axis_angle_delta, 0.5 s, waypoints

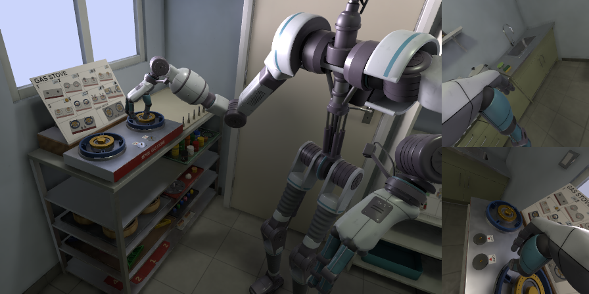R 493 -653 156, -6 -1 -100, 99 -14 -6, 19, tips 21 39 153, 30 78 155, 6 78 155. L 520 422 292, 0 0 -100, -100 0 0, 119, tips 22 14 152, 30 -130 154, 6 -130 154. Base. Camera 956 574 755, -53 -68 -50, -81 58 7

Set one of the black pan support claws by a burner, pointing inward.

right position: -19.1 -5.9 -1.4; rotation: -0.03 -0.29 -0.96 15.4; gripper: 1.9; thumb: 0.0 0.0 0.0; index: 0.0 -0.1 0.0; middle: 0.0 0.0 0.0
left position: 0.0 0.0 0.0; rotation: 0.95 0.31 0.07 0.1
base: 0.0 0.0 0.0
